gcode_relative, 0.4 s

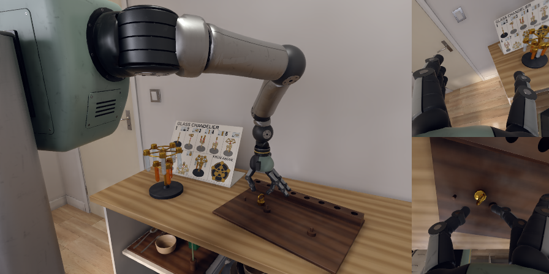R 550 -405 881, -1 0 -100, -18 -98 0, 40, tips 0 -29 145, 23 102 129, 0 28 147, -23 102 129. L 424 411 1217, 89 -24 -38, -40 -81 -43, 126, tips 0 76 145, 23 -74 147, 0 -74 147, -23 -74 147. Base. Camera -352 -468 1345, 92 29 -26, 29 -96 -3

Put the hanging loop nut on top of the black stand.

T1 G91 G1 X6.9 Y-1.6 Z-28.5 A-0.5 B0.2 C-11.5 S33.9
T1 M100 (thumb) 0.0 3.8 0.0
T1 M100 (middle) 0.0 -4.6 0.1
